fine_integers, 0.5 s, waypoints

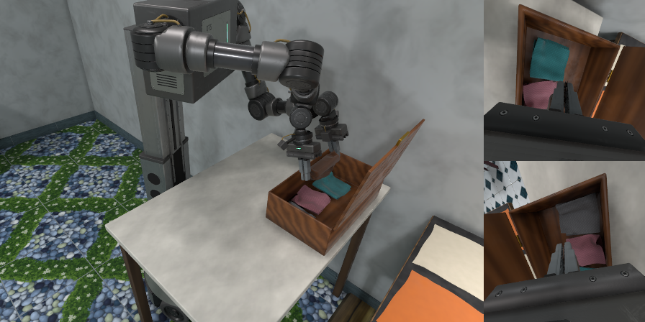R 497 -78 178, 27 -24 -93, -86 37 -35, 4. L 578 108 178, 37 -4 -93, 86 -37 36, 5. Base. Camera 563 -957 822, -27 78 -57, 94 35 4
49701,-7777,17802,-16203,25154,-5411,414,57831,10794,17790,23785,15971,4233,507,0,0,0

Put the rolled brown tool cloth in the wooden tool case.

57542,-11009,13063,-16014,24960,-5788,0,65709,7384,13166,23670,15823,4479,0,-12,-1,4
